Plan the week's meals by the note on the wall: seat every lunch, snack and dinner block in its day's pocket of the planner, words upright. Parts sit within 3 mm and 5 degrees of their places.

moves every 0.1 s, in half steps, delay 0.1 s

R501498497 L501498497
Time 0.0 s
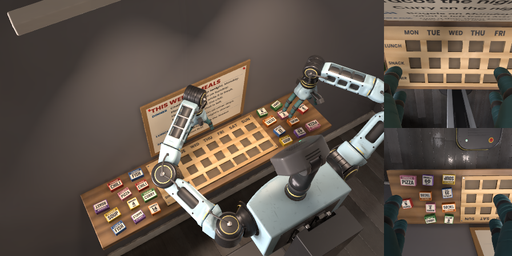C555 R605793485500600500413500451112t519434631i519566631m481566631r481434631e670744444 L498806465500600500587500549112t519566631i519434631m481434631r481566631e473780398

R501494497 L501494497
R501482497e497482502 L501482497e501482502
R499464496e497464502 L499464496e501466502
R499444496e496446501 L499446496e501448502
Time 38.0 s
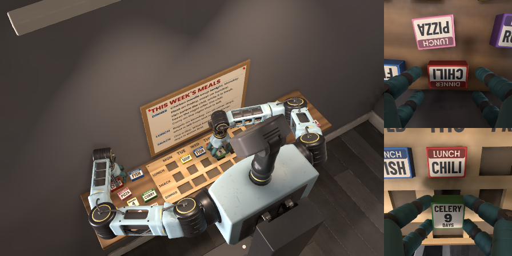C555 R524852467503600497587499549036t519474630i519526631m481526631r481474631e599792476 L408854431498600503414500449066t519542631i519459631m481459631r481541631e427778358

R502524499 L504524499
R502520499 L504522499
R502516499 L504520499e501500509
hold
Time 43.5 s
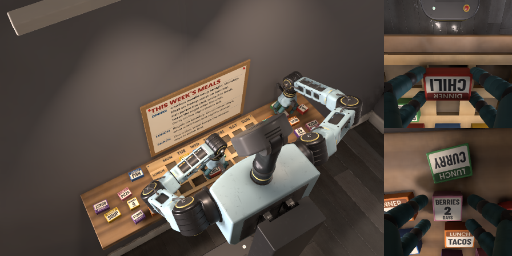C555 R605856525500600500588500547049t519467631i519532631m481532631r481468631e642775463 L516854444498600503413500451054t519535631i519464631m481465631r481535631e461810392

R499520498 L498516497
R501512497 L499510496
hold
hold
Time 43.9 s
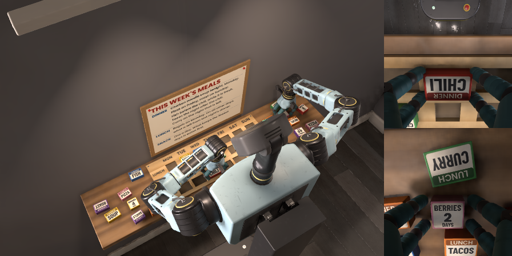C555 R605859525500600500588500547049t519467631i519532631m481532631r481468631e642776463 L516857444498600503413500451054t519535631i519465631m481465631r481535631e461811391

hold
Rt500505500i500495500m500495500r500505500 Lt500488498i500520496m500519496r500481496
Lt500496499i500507499m500507499r500493499
Rt500506500i500495500m500495500r500505500 Lt500501500i500499500m500499500r500501500
Rt500506500i500495500m500495500r500505500 Lt500503500i500497500m500497500r500503500
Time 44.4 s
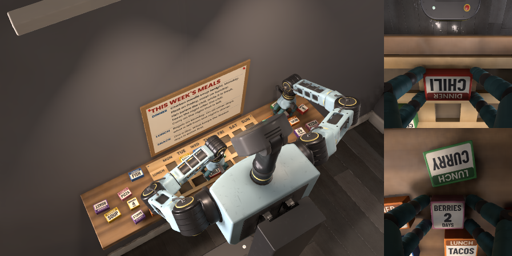C555 R605859525500600500588500547041t519471631i519529631m481529631r481471631e642776463 L516857444498600503413500451055t519536631i519464631m481464631r481536631e461811391

Rt500501500i500499500m500499500r500501500 Lt500505500i500495500m500495500r500505500
Rt500506498i500490498m500490498r500509498 Lt500505500i500494500m500495500r500505500
Rt500513496i500480494m500480494r500519495 Li500494500
Rt500517494i500474491m500474491r500525491 Li500495500m500498500r500502500
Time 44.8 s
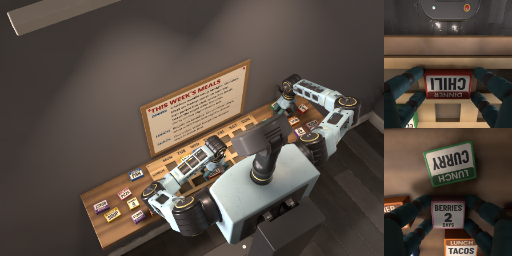C555 R605859525500600500588500547038t519474631i519527631m481527631r481473631e642776463 L516857444498600503413500451065t519541631i519459631m481459631r481541631e461811391

R499494498 L499496498
R499478498 L499480498
R497458495r500523492 L496460498i500501500
R483436485 L483446492i500502500
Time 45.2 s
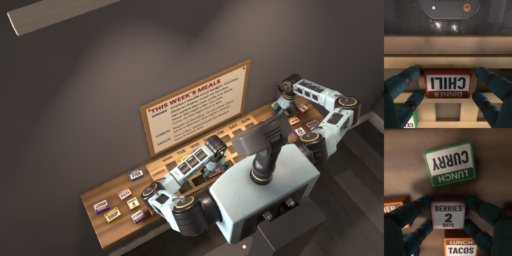C555 R605857525500600500588500547036t519475630i519527631m481527631r481474631e642775463 L516855444498600503413500451070t519542631i519456631m481458631r481542631e461810392

R461426471501498502500 L464442486
R426432446 L430450474499502498500i500502500
R392446425 L397464465
R367466408 L373480457
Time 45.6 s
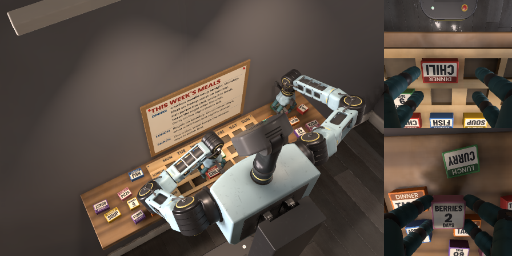C555 R598847520500600501588500548036t519475630i519527631m481527631r481474631e644772462 L509846442499600503412500452068t519542631i519458631m481458631r481542631e453808388

R355484402e467516527 L364492454
R350494398e451522538 L360498452
R352498397497498499500 L360500452497500499500
R354498396 L361500453
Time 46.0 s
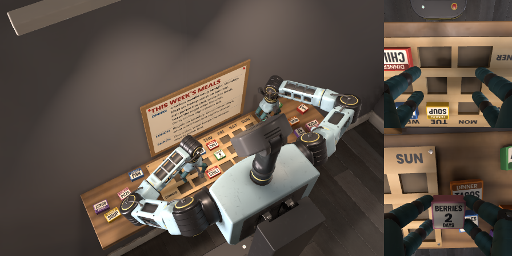C555 R574844505500600501588500548036t519475630i519527631m481527631r481474631e638775467 L487845435499600503412501452067t519542631i519458631m481458631r481542631e440802371

R354498396 L363500452
R353498398 L363498452498502501500
R353498398 L360498452
R353498398 L360500452498502501500
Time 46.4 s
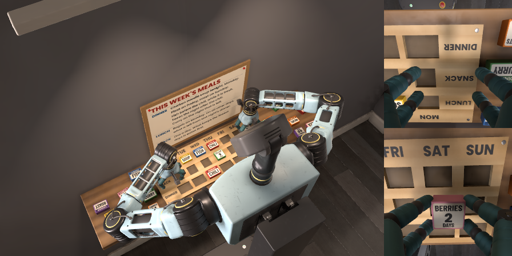C555 R550844488500600500588500548036t519475630i519527631m481527631r481474631e622782474 L464845428500600502412501453067t519542631i519458631m481458631r481542631e432793355

R352498397 L361500453
R355498397501498502500 L363500452
R355496397 L363498452498500501500
R356496399 L363498452
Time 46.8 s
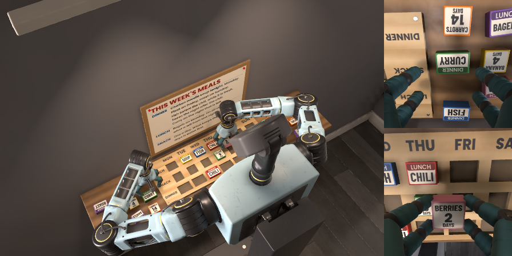C555 R525844471501600500587499549036t519475630i519527631m481527631r481474631e598788477 L441845420500600501412501453067t519542631i519458631m481458631r481542631e430783342

R355498397 L363498452
R356500399 L364500454498502501500
R356502399499498503500 L365502455
R365510405 L373512457
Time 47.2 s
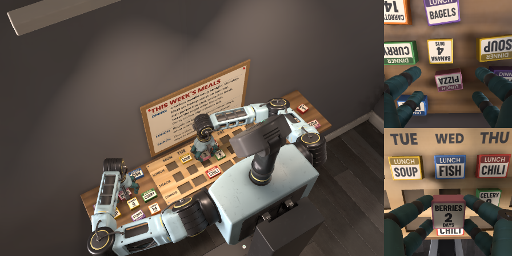C555 R500844455501600500587499549036t519475630i519527631m481527631r481474631e571790471 L417845412501600501411501454067t519542631i519458631m481458631r481542631e429778337

R378518413 L385524461
R405530433 L411536468
R436536454 L440542478498500501500
R467528476t500514496i500474491 L471534488
